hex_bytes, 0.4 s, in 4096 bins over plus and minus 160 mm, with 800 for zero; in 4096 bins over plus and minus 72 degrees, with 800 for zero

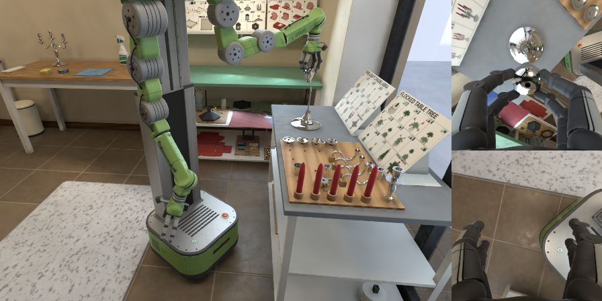R -262 876 875, -38 92 -13, -14 8 99, 126, tips 18 -74 147, 18 74 147, -18 74 147, -18 -74 147. L 450 344 1491, 1 100 0, -87 0 -50, 35, tips 19 26 146, 18 -25 146, -18 -19 144, -18 20 145. Base. Camera 1379, 0 49 87, 100 1 0

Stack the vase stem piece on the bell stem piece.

8008008008008008000008008008008008008008008008008008008008D67EB8497BE7DF800D6C80080080080080080080080180C80D7F580B800800800
